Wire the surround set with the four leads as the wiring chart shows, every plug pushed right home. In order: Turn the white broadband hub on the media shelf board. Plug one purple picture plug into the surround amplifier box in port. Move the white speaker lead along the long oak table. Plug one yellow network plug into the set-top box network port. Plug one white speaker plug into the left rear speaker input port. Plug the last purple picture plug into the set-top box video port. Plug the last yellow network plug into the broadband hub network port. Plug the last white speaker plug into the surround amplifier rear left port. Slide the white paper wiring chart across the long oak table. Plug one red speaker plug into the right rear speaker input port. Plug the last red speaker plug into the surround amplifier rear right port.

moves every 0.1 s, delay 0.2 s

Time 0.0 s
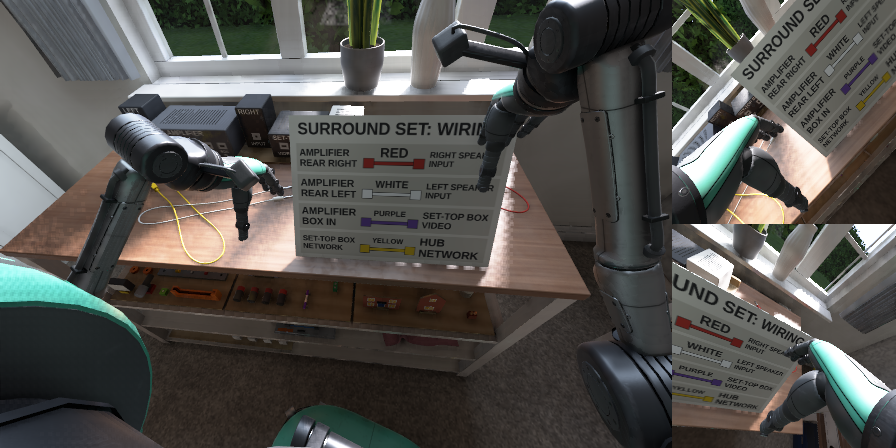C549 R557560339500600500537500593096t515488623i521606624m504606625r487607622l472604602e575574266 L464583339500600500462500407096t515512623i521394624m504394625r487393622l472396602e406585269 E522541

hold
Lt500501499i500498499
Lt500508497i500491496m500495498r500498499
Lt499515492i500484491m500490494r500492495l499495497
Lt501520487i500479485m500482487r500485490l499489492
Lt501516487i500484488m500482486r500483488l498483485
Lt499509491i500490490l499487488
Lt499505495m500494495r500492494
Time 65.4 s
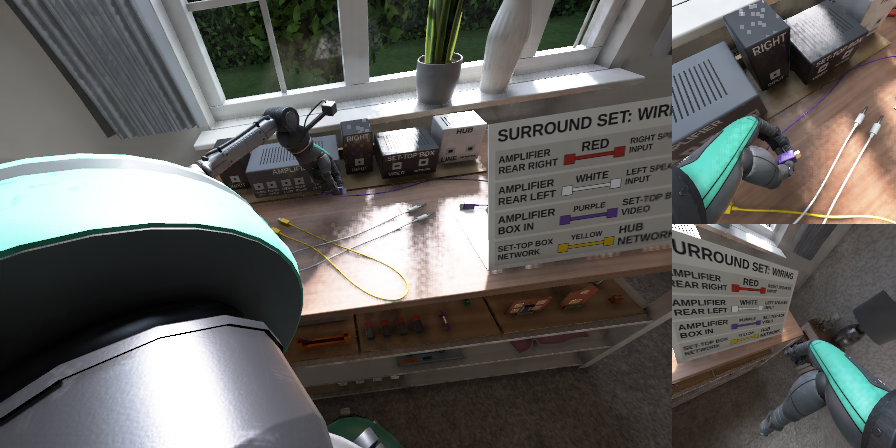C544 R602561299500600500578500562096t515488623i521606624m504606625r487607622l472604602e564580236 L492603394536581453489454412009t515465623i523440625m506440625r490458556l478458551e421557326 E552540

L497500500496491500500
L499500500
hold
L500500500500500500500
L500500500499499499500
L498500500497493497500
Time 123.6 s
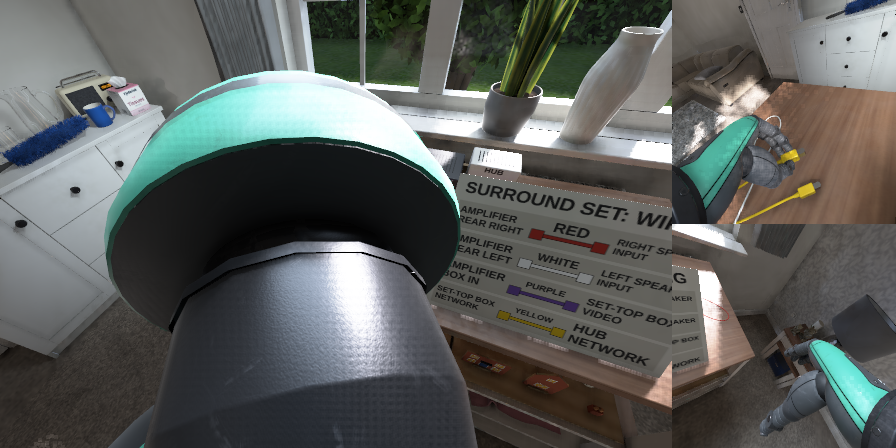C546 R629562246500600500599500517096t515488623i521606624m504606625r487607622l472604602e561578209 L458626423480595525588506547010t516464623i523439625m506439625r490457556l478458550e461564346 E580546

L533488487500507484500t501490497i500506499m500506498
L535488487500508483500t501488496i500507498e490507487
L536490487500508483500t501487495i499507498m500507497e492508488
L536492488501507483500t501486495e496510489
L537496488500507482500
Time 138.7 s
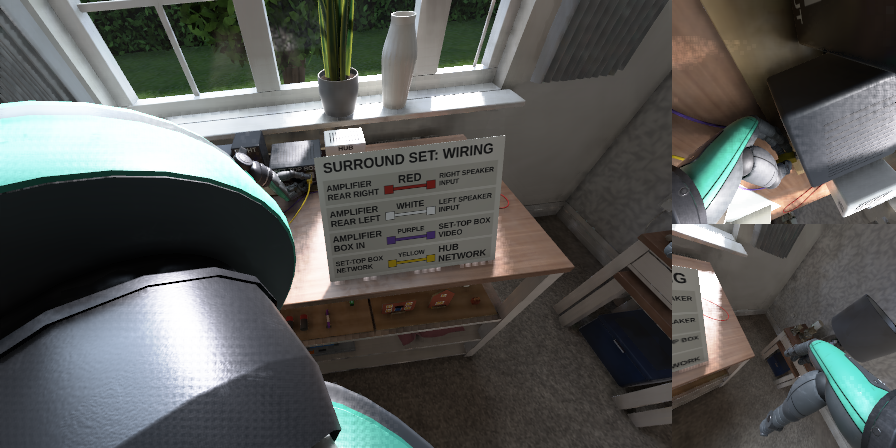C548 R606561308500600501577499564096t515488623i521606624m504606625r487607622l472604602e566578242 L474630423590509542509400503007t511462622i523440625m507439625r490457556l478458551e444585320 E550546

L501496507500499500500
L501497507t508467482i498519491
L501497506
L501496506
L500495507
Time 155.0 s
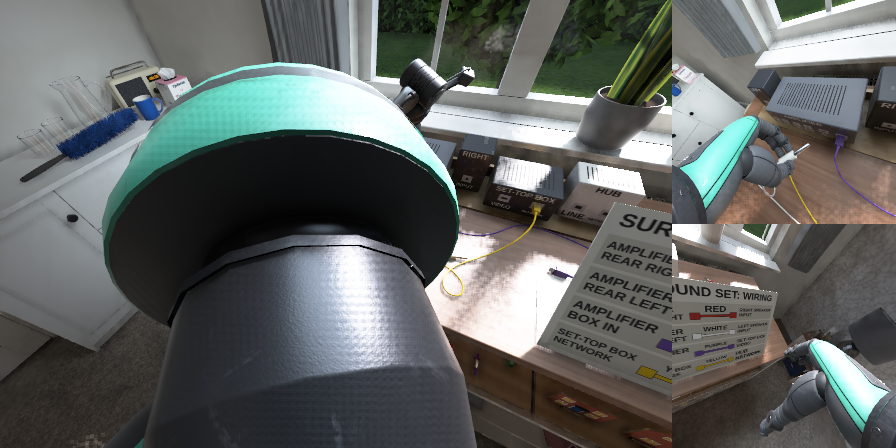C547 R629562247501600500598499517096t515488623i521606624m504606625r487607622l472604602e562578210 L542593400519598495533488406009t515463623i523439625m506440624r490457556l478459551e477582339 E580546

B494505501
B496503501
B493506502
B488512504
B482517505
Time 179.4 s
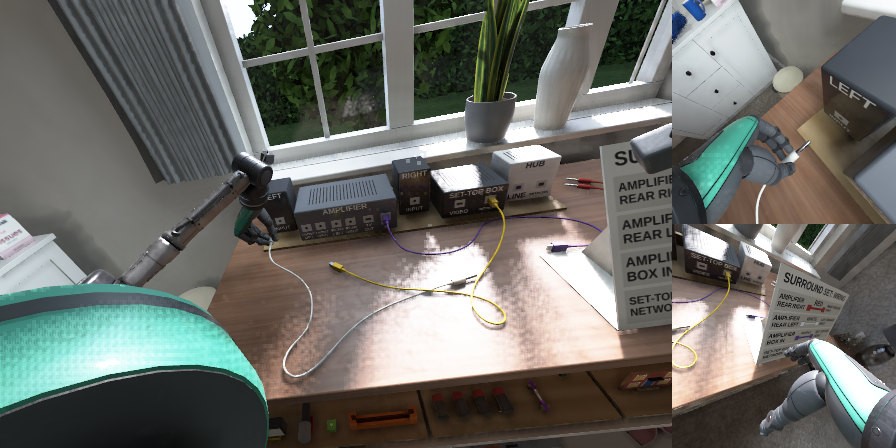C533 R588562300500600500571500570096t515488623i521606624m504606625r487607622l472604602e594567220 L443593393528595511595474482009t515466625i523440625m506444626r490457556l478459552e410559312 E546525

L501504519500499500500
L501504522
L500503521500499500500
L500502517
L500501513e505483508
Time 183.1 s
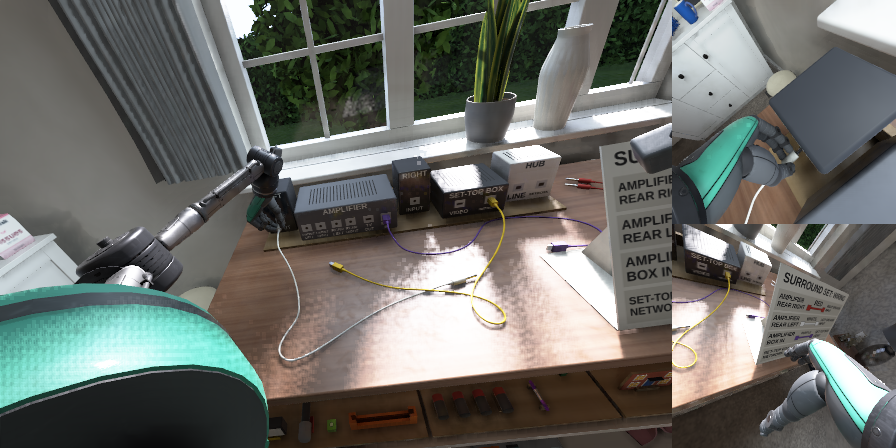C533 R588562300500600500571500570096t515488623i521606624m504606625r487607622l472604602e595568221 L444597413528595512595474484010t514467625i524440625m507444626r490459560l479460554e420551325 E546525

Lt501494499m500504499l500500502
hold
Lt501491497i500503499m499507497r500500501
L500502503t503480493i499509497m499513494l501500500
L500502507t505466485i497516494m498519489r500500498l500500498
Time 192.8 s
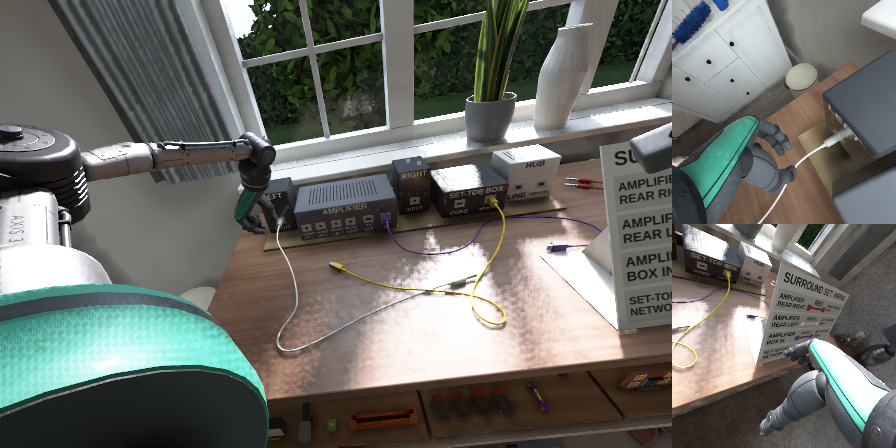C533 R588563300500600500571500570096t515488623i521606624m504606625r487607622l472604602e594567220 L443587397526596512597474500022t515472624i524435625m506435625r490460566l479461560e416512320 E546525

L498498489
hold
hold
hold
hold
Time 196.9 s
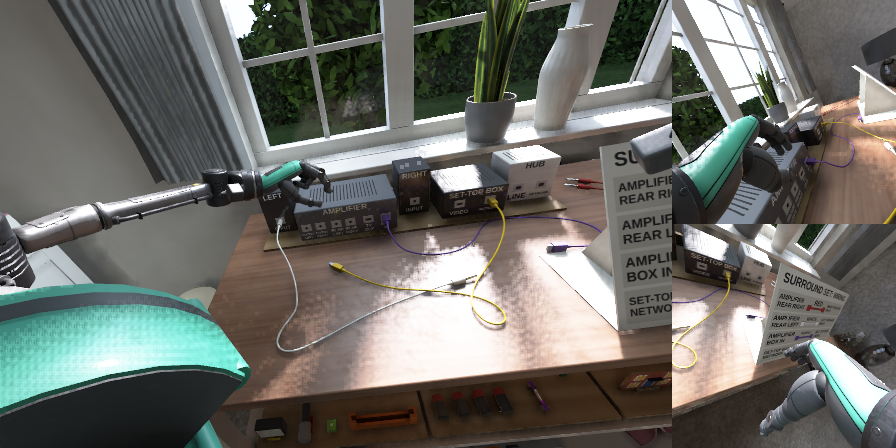C533 R588562300500600500571500570096t515488623i521606624m504606625r487607622l472604602e595567220 L486568388562578505427560467022t515472624i524435625m506435625r490460566l479461560e402529310 E546525

L492526486510535519500e524510526
L486524489507533520500
L482519492505530520500
L479514495503527520500
L477508498501524519500e523502518
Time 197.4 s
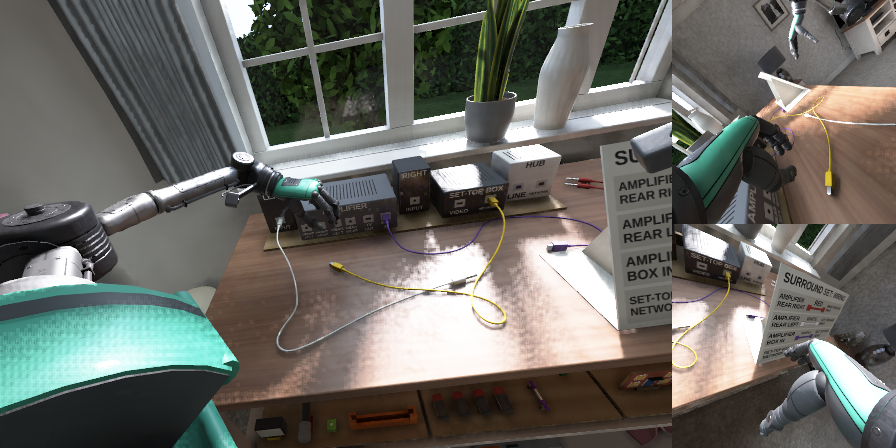C533 R588562300500600500571500570096t515488623i521606624m504606625r487607622l472604602e595567220 L483581381536593493411536527022t515472624i524435625m506435625r490460566l479461560e411534320 E546525

L478503499499520517500e522499515
L480498500499516515500
L483498500498513514500
L487496501498510511500
L491496501499507508500
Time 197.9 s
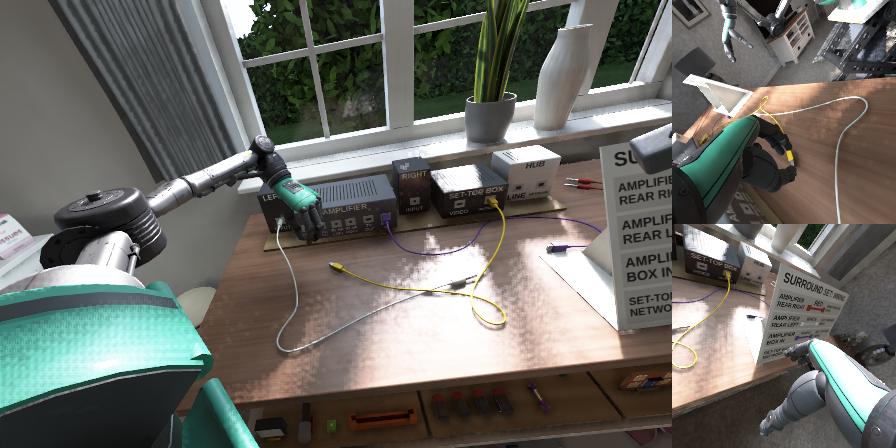C533 R588563300500600500571500570096t515488623i521606624m504606625r487607622l472604602e595567220 L471585380500599487422508562022t515472624i524435625m506435625r490460566l479461560e422535328 E546525

L494496500
L497498499500501502500
hold
hold
hold
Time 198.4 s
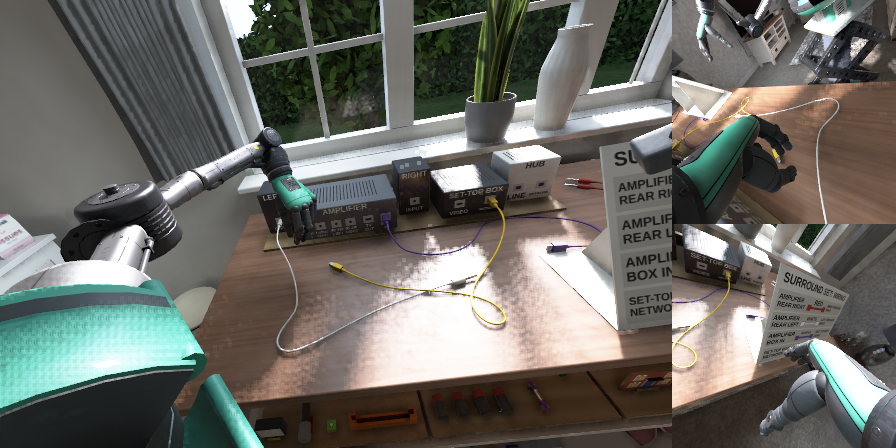C533 R588563300500600500571500570096t515488623i521606624m504606625r487607622l472604602e595567220 L465584380486598487429500571022t515472624i524435625m506435625r490460566l479461560e426535331 E546525

B504497496
B511490489
B518482481
L505499500 B525476474
B530471468
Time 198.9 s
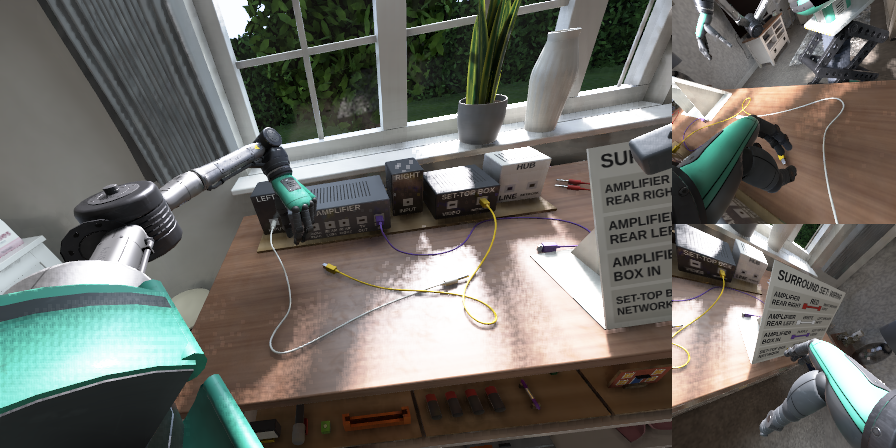C533 R588562300501600500571499570096t515488623i521606624m504606625r487607622l472604602e596567220 L466584380487598487429500570022t515472624i524435625m506435625r490460566l479461560e427535330 E546525

B533467465
B534467464
B533469465
B529472469
B523477475
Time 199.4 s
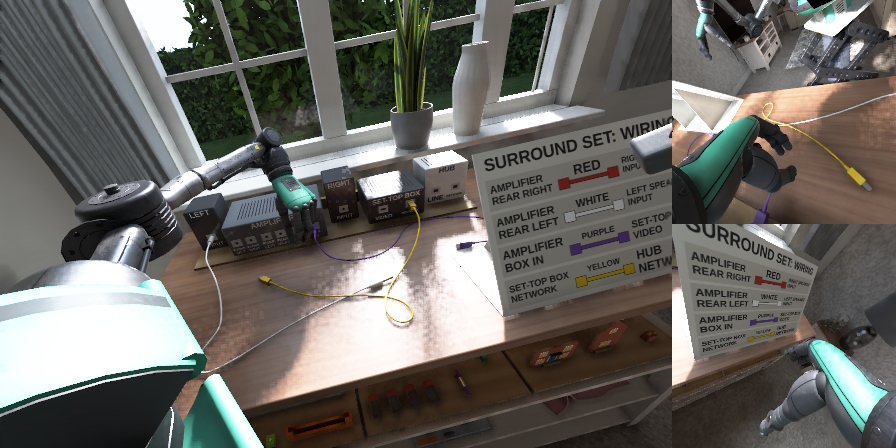C533 R588563300500600500571500570096t515488623i521606624m504606625r487607622l472604602e594567220 L465584380486598487429500571022t515472624i524435625m506435625r490460566l479461560e426535331 E546525

B517484482
B509491491
B505496496
B508497493
B515495487
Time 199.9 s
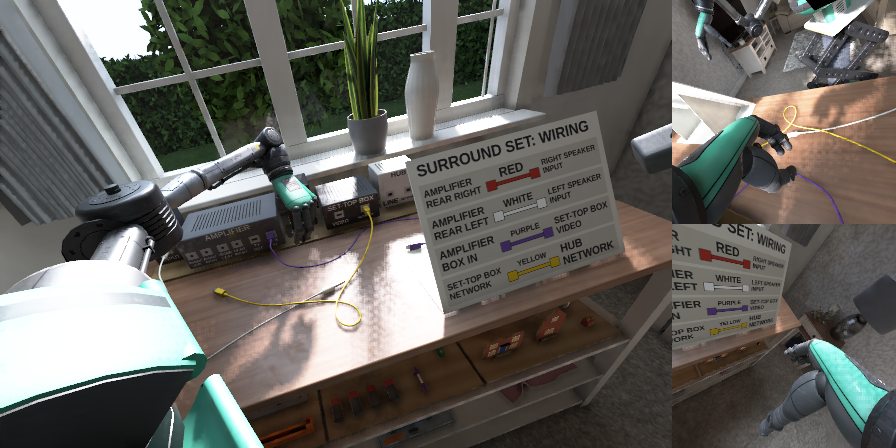C533 R588563300499600500571500570096t515488623i521606624m504606625r487607622l472604602e594567220 L465584380486598487429499571022t515472624i524435625m506435625r490460566l479461560e425535331 E546525

B521492482
B527490478
B532488474
B535487471
B536486469
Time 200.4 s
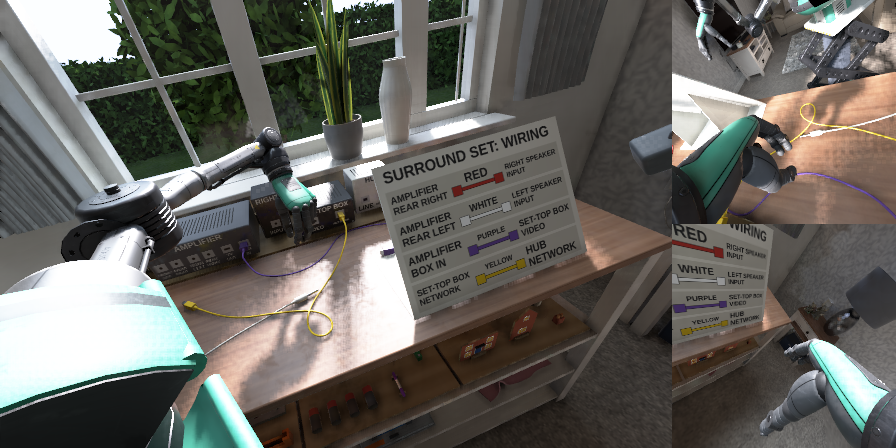C533 R588563300500600500571500570096t515488623i521606624m504606625r487607622l472604602e593567221 L465584380486598487429500571022t515472624i524435625m506435625r490460566l479461560e423535329 E546525

B535486469
B534486471
B531488474
B527490478
B521492482
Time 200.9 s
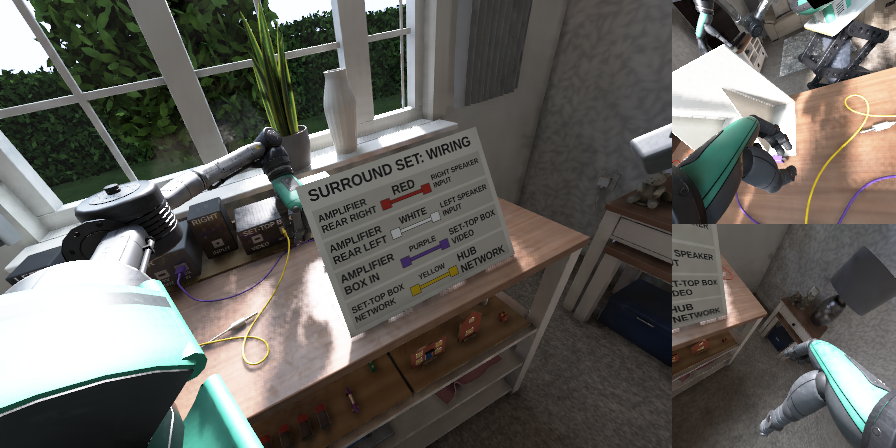C533 R588563300500600500571500570096t515488623i521606624m504606625r487607622l472604602e594567220 L465584380486598487429500571022t515472624i524435625m506435625r490460566l479461560e426535331 E546525

B514494488
B507497494
hold
hold
hold
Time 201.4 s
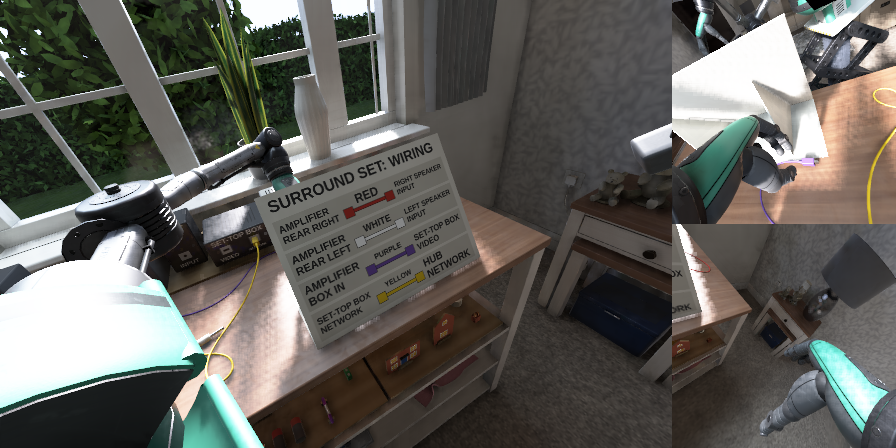C533 R588563300500600500571500570096t515488623i521606624m504606625r487607622l472604602e594567220 L465584380486598487429499571022t515472624i524435625m506435625r490460566l479461560e426535330 E546525

L501500500
hold
hold
hold
L500503498500503500500
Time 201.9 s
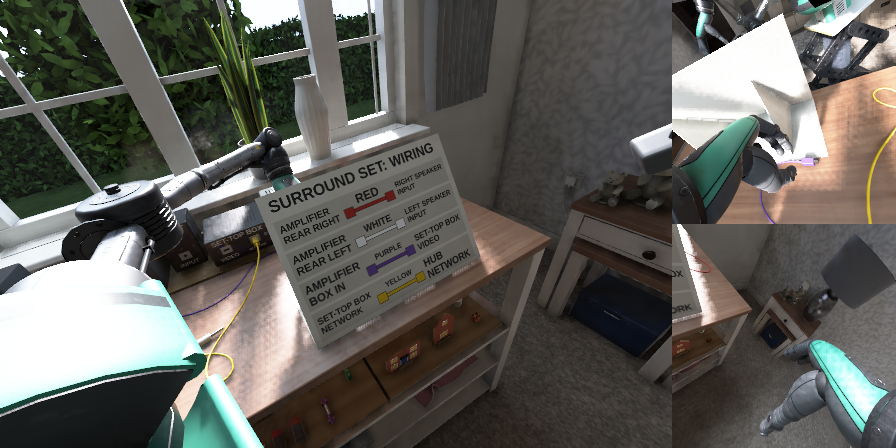C533 R588563300500600500571500570096t515488623i521606624m504606625r487607622l472604602e594567220 L465584380486598487429500571022t515472624i524435625m506435625r490460566l479461560e426535331 E546525

L501508497500506500500
L502514495500511500500
L503518493500515500500
L503521492500517500500
L502521493499516500500
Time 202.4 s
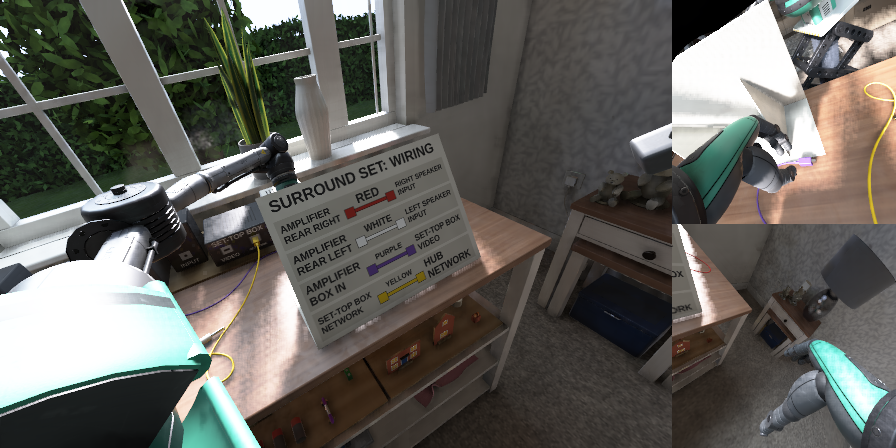C533 R588563300500600500571500570096t515488623i521606624m504606625r487607622l472604602e595567220 L466589378485598489440500580022t515472624i524435625m506435625r490460566l479461560e428536331 E546525

L502516494499513500500
L501510496500509500500
L500504498
hold
hold
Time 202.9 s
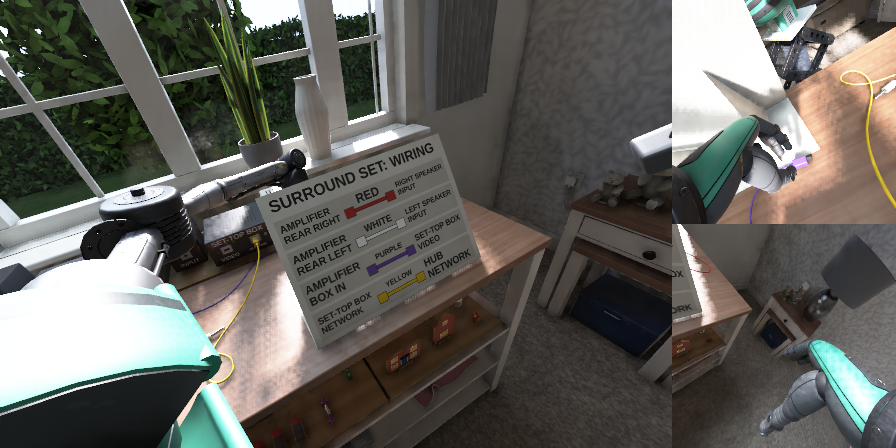C533 R588563300500600500571500570096t515488623i521606624m504606625r487607622l472604602e595567220 L467597376483598492458500591022t515472624i524435625m506435625r490460566l479461560e430538332 E546525

L498505499498502499500
L496511498496503498500
L495516498496504498500
L495518498496504498500
L497516499
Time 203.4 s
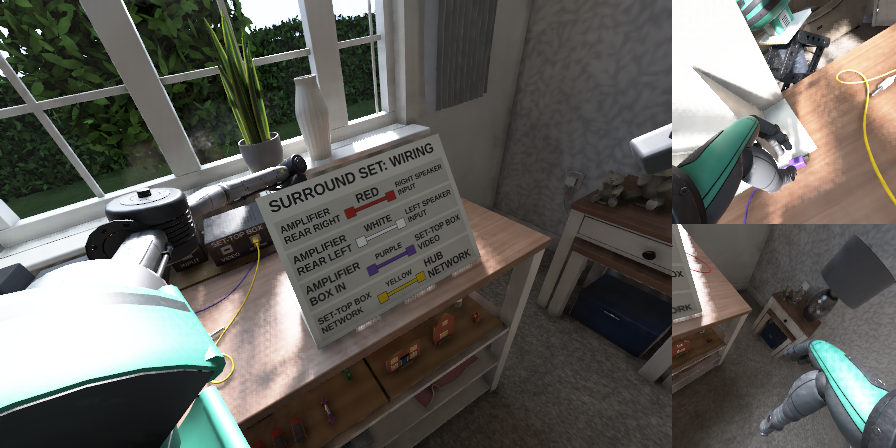C533 R588563300500600500571500570096t515488623i521606624m504606625r487607622l472604602e595567220 L466600375484598489460504592022t515472624i524435625m506435625r490460566l479461560e431539333 E546525

L499513500
L500509500
L500506499
L500503499
hold
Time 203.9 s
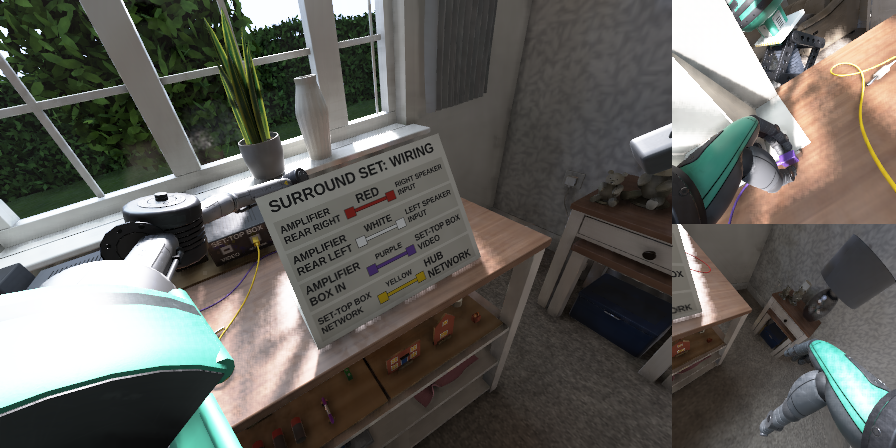C533 R588563300500600500571500570096t515488623i521606624m504606625r487607622l472604602e595567220 L465607375485598487463507593022t515472624i524435625m506435625r490460566l479461560e434542334 E546525

hold
L500502500
L500503500
L500503500
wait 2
L500502500t500499500i500501500m500499501
L500501499t500495499i500503499m500501500r500500499l500500499
Lt501490498i499505499m499504499r500500497l500500498
Lt501485496i499507498m499507498r500500497l501500497
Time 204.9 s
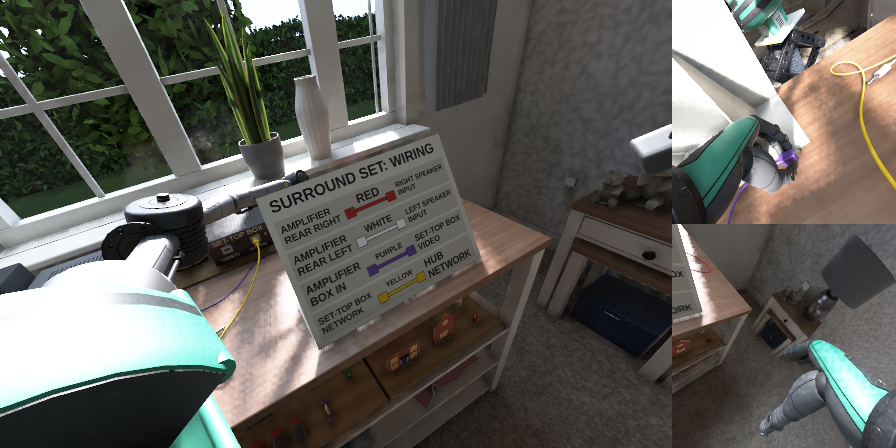C533 R588563300500600500571500570096t515488623i521606624m504606625r487607622l472604602e595567220 L465608375485598486463507593021t515472624i524435625m507435625r490460566l479461560e434542334 E546525

Lt501487496i499507498r500500497
L500500500t501489496i499507498m500505498r500500497l501500497
Lm500505499r500500497
Lt500492498i499506499m500504500r500500497l500500498
Lt500495499i500504499m500503500r500499497l500500498
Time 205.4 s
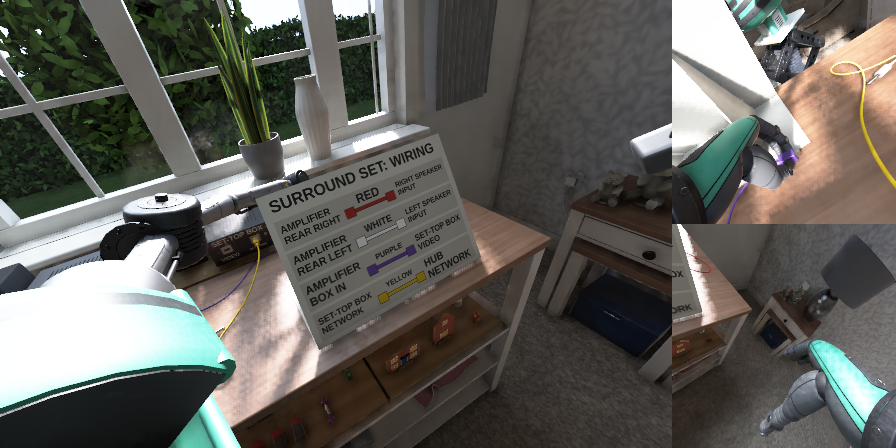C533 R588563300500600500571500570096t515488623i521606624m504606625r487607622l472604602e595567220 L465608374485598487463507593010t516464623i523439625m506439623r490460561l479461556e434542334 E546525

Lt500493498i500505498m500503499l500499498
Lt501489496i499506498m500504498r500499498l500499498
L498496500t501488496
L495491499t501490497r500499499l500499499
L492483498t501493498i500505499m500503500l500499499
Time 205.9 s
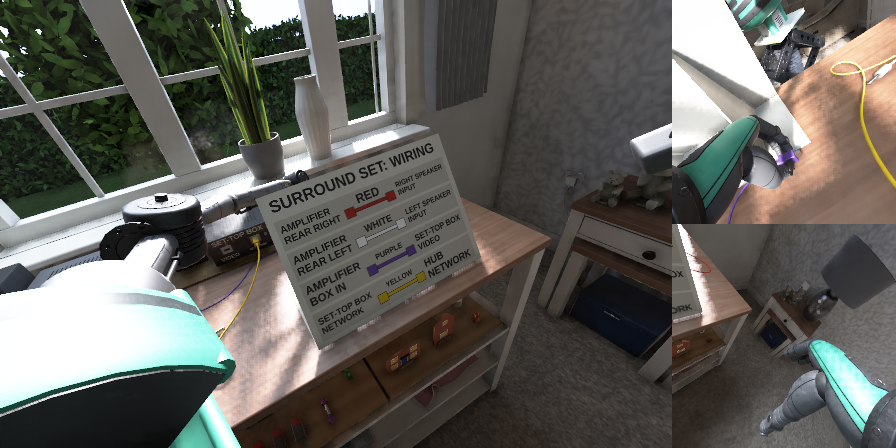C533 R588563300500600500571500570096t515488623i521606624m504606625r487607622l472604602e595567220 L465608374485598487463507593010t515464623i523440625m506439624r490459557l479460552e434542333 E546525

L489478497r499499499
L490480498t501492498m500504499r499499499l500499499
L493486498r499498499
L497493499
Lt501490497i499505498m499505498r500499500
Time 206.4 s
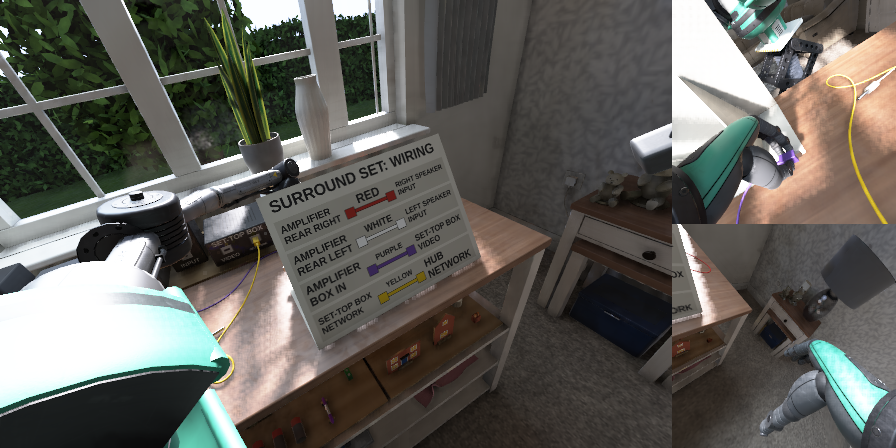C533 R588562300500600500571500570096t515488623i521606624m504606625r487607622l472604602e595567220 L461599374485598487463507593010t515465623i524440625m506439625r490458556l478458551e429539332 E546525

hold
hold
hold
L499498499502502499500
L497497498505504498500
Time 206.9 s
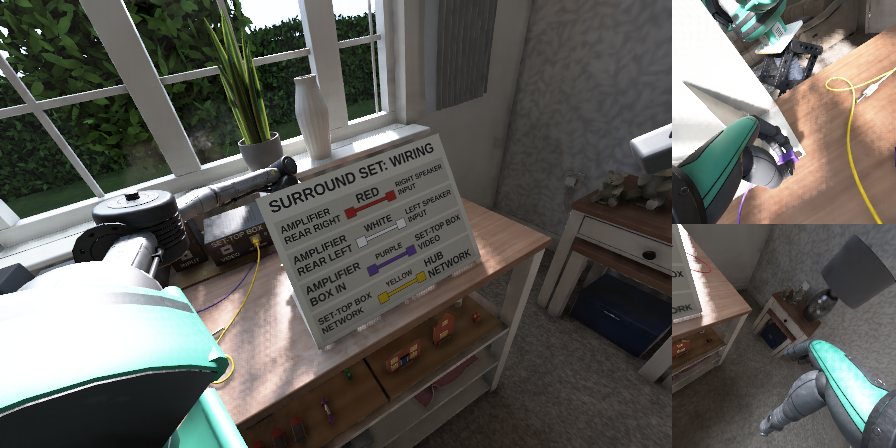C533 R588563300500600500571500570096t515488623i521606624m504606625r487607622l472604602e595567220 L460598373485598487463507593010t515465623i524440625m506439625r490457556l478458551e428539331 E546525

L493495497508507496500
L490494496511509495500
L488493496513510494500
L488492496514510494500
L488492496514510494500t501489496i499506498m500505498
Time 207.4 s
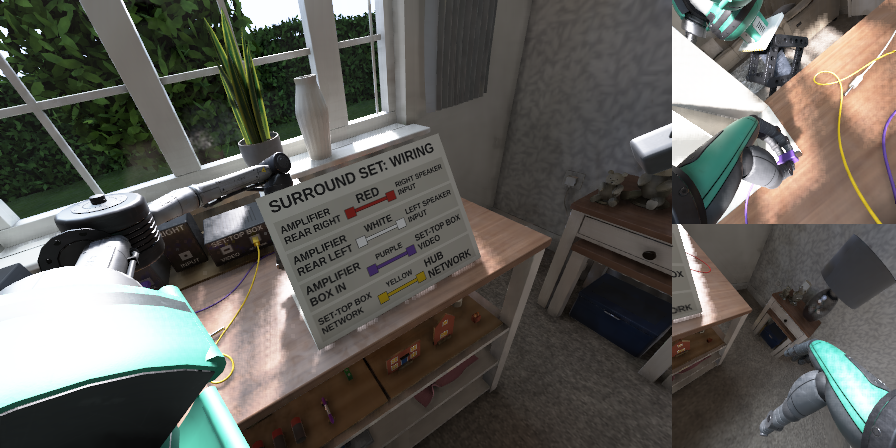C533 R588563300500600500571500570096t515488623i521606624m504606625r487607622l472604602e595567220 L457596373490599502474496596010t515465623i524440625m506439625r490457556l478458551e421537327 E546525

L488493495514511494500t501487496i499507498m500506498
L488495495514511494500t501489496i499506498m500505498
L487496495514510494500t501490497i499506499
L486497495514510494500t501488496i498507498m500506498e476499471
L485498495514511493500t501490497i499506498m500505498
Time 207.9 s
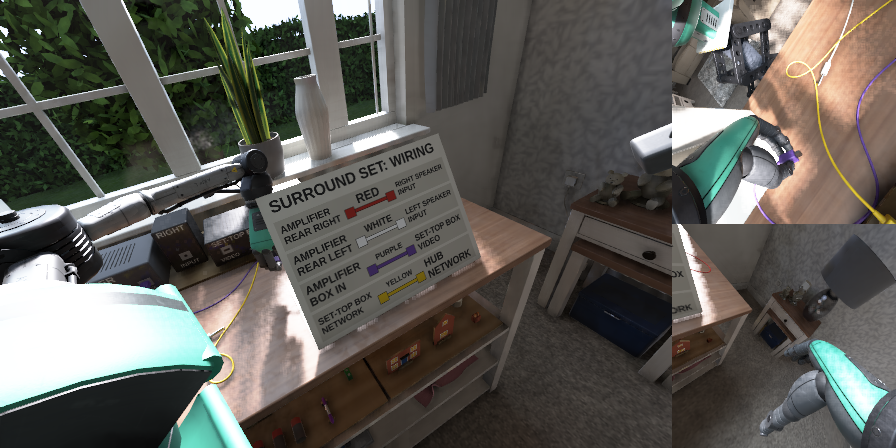C533 R588563300500600500571500570096t515488623i521606624m504606625r487607622l472604602e595567220 L451593371506595531492469595009t516464623i524440625m506439625r490457556l478458551e404532313 E546525

L486499495513511493500m500504498
L486500494513511494500t501489496i499506498m500505498
L486500494514510494500t501490497i499505498m500504498
L486500495514510494500
L486500495514511494500t502488496i499506498m500505498
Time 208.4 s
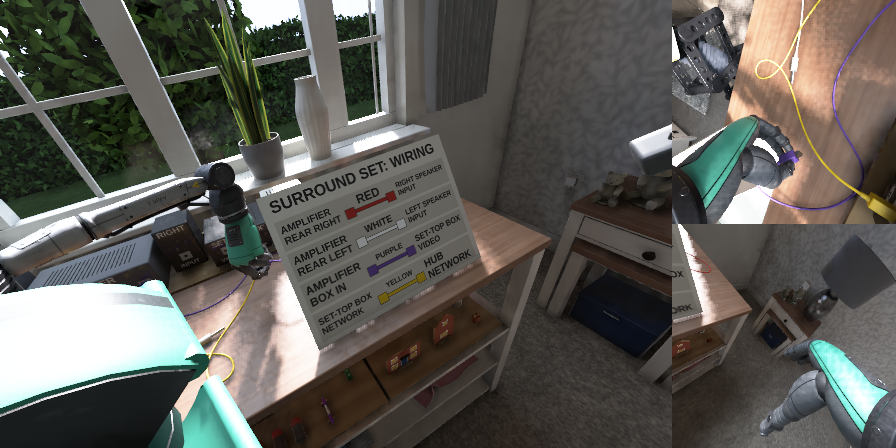C533 R588563300500600500571500570096t515488623i521606624m504606625r487607622l472604602e595567220 L444592369524582551505446584009t515465623i524441625m506440625r490457556l478458551e393532296 E546525

L486500495514511494500t501490497i499505499m500504499e488506463
L485500495514511494500t501489497e490509463
L486501495514511494500i499506498m499505498
L486501496514510494500t501491497
L485503496514510494500
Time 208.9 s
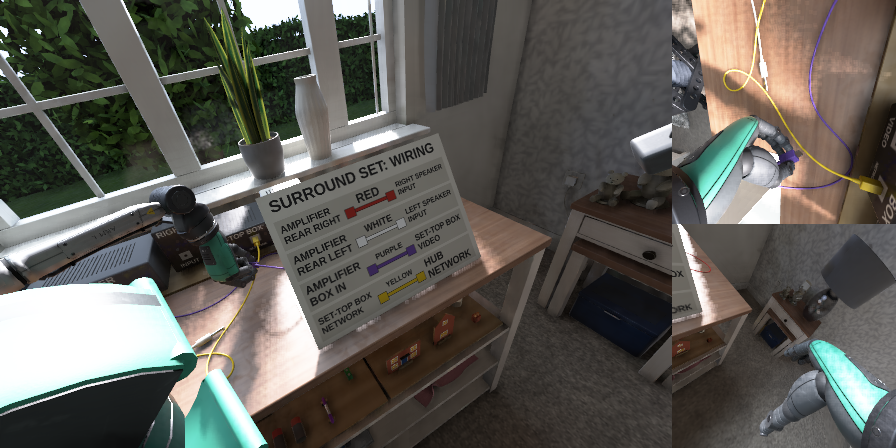C533 R588563300500600500571500570096t515488623i521606624m504606625r487607622l472604602e595567220 L438592367544563564513425565009t516464624i524440625m507439625r490457556l478458551e388535277 E546525

L485504497514511494500
L486505498514511494500
L486505498514511494500e503523475
L486505498514511493500e503517477
L487505499514511493500e500493485
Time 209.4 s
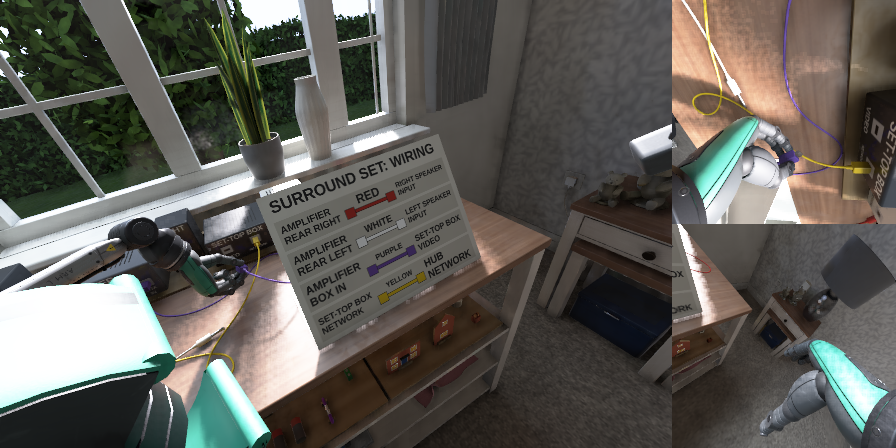C533 R588563300500600500571500570096t515488623i521606624m504606625r487607622l472604602e595567220 L431593366563539567514409540010t516465624i524441625m506440625r490457556l478458551e387543262 E546525

L487505499514511494500e498477494
L486505499514511495500t502489496e499482498
L487504500513510495500t502487496i499506498m500505498e500493499
L491503500510507496500t501490497i499505499m500504498e500501499
L494501500507505497500e500503499
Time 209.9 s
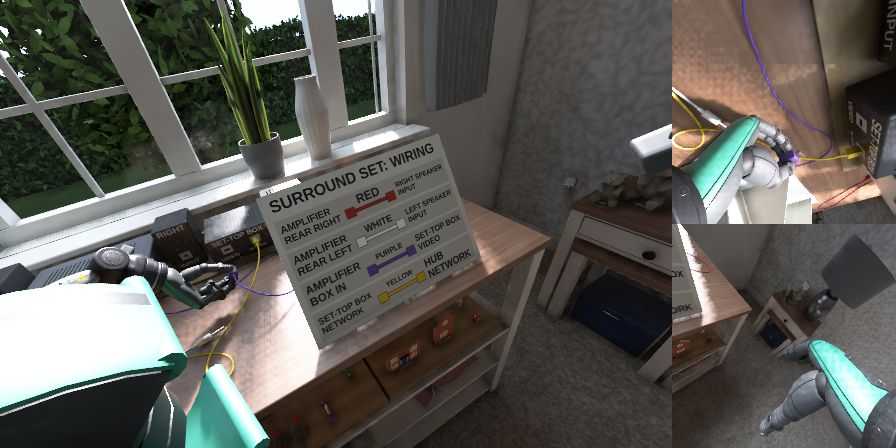C533 R588562300500600500571500570096t515488623i521606624m504606625r487607622l472604602e595567220 L425594366577517562509402516009t516465624i524440625m506440625r490457556l478458551e387538258 E546525

L497501499
L499500499501501500500
hold
hold
hold
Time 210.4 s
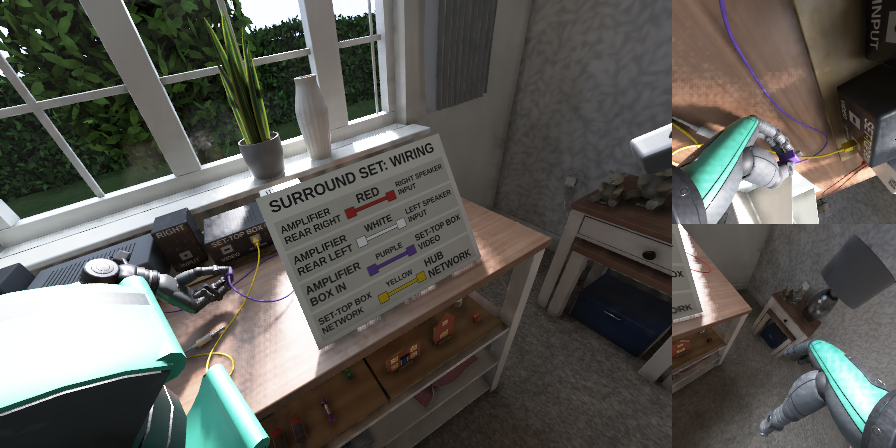C533 R588563300500600500571500570096t515488623i521606624m504606625r487607622l472604602e595567220 L423595366581510558507400507010t516465624i523440625m506440624r490457556l478458551e387539258 E546525

hold
L501500500
hold
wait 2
L498500504
L496500509e499496510
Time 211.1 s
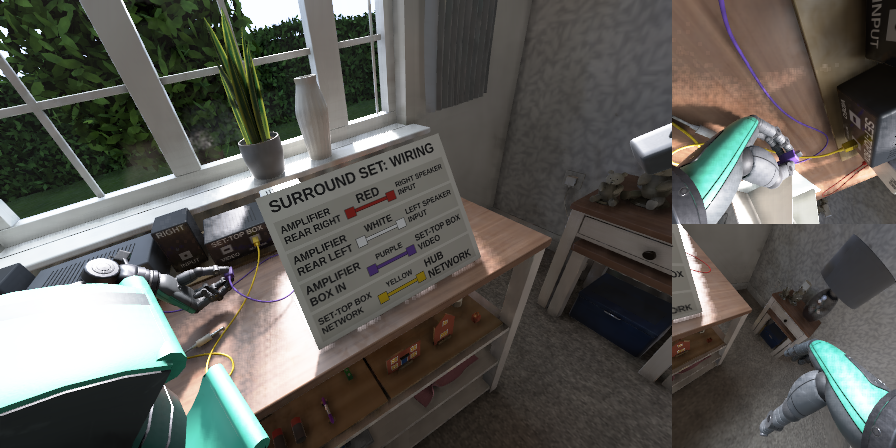C533 R588562300500600500571500570096t515488623i521606624m504606625r487607622l472604602e595567220 L423595366581510558507401507010t516465624i523440625m506440624r490457556l478458551e387539258 E546525

L494501515501499500500e498493517
L491502521
L489502525501499500500
L488503526
L489502525500498500500t501489496i499507497m500505498
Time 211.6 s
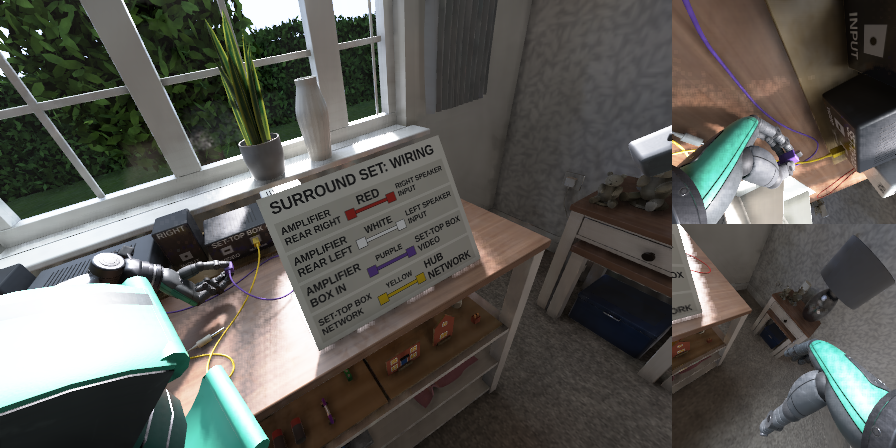C533 R588563300500600500571500570096t515488623i521606624m504606625r487607622l472604602e595567220 L420596373581509559507400507010t516465624i523440625m506440624r490457556l478458551e387538264 E546525

L490502523t501490497i499506498m500504499
L491502519501498501500
L493502514
L495501509
L498500505
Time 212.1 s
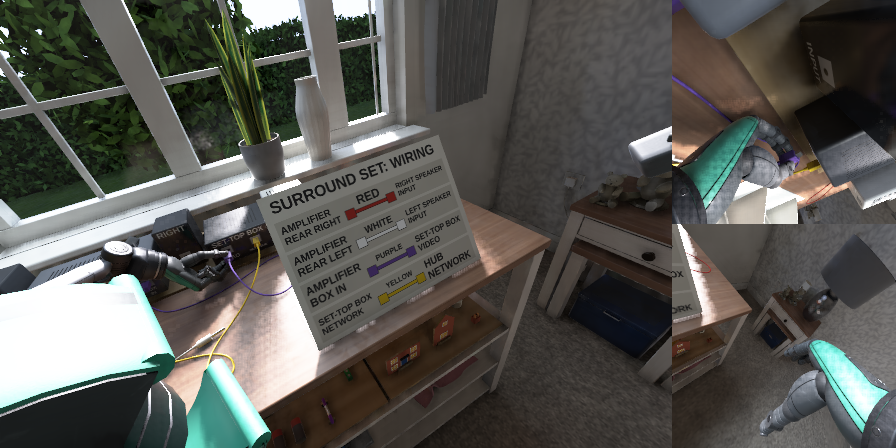C533 R588563300500600500571500570096t515488623i521606624m504606625r487607622l472604602e595568220 L414598385579509560507400506010t516465624i523440625m506439625r490457556l478458551e388541276 E546525

hold
hold
hold
L498500501
L498501503500501500500
L497501504
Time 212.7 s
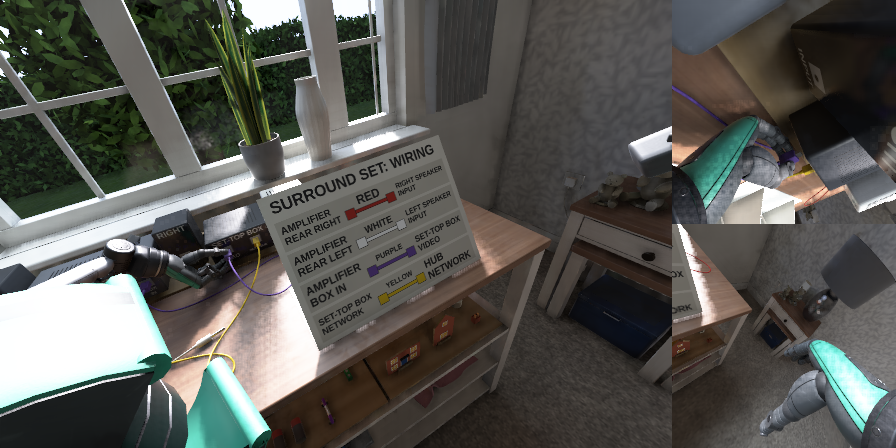C533 R588563300500600500571500570096t515488623i521606624m504606625r487607622l472604602e595568220 L413598387579509561507400506010t516465624i523440625m506439625r490457556l478458551e388542279 E546525

L497500505
L497500505
L499500504
L499499503t503489496m500506497
Lt503487496i499507498m499507497
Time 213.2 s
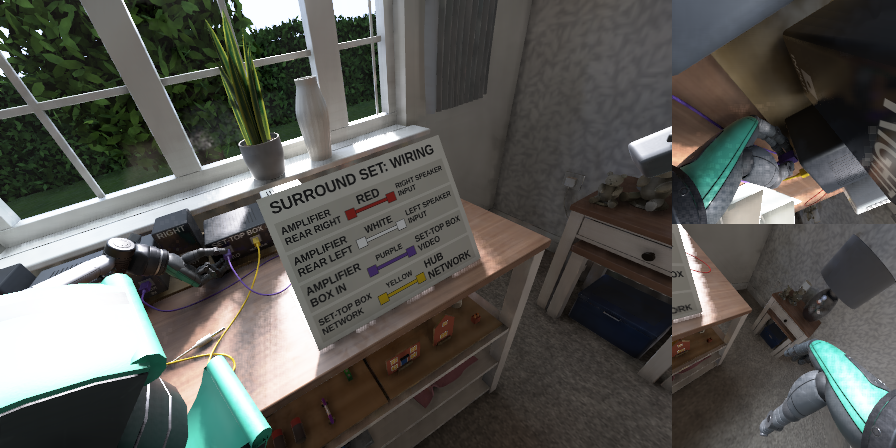C533 R588563300500600500571500570096t515488623i521606624m504606625r487607622l472604602e595568220 L412599389580509560507400506009t514464624i523440625m506439625r490457556l478458551e389542281 E546525

Lt504486495i499508497
hold
Lm500507497
L499500502
L499500502499500501500
L499499502499500502500
